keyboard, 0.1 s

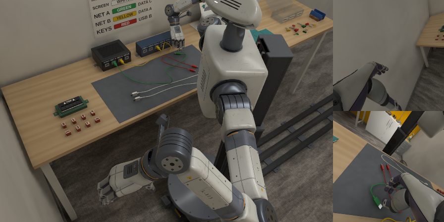R 118 1034 1430, 0 100 0, 33 0 -94, 18, tips 15 31 124, 24 64 125, 6 64 125, -9 40 66, -21 39 59. L -70 668 320, 0 100 0, 100 0 5, 96, tips 15 12 123, 21 -106 124, 4 -106 125, -13 -107 122, -28 -104 102. Base. Camera 1097, 3 75 66, 100 -4 0

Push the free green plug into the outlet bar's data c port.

R> a14 r7 s12 q2 x1 thumb 0 -5 2 index 0 2 1 middle 0 3 1 ring -1 0 0
